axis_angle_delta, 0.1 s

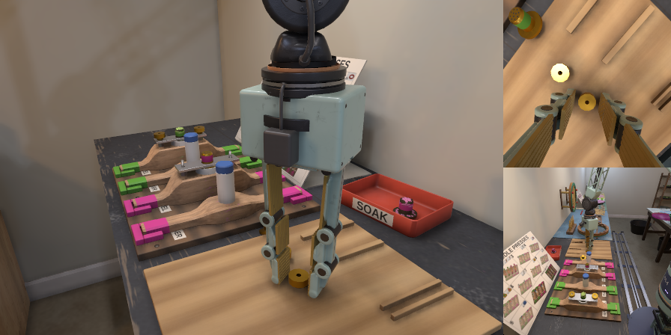R 613 -361 23, 0 0 -100, 54 -84 0, 41. Camera 398 -697 329, 38 85 -37, 90 -42 -3

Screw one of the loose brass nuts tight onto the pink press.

position: 0.0 0.0 0.0; rotation: 0.52 0.86 0.01 0.1; gripper: 1.6
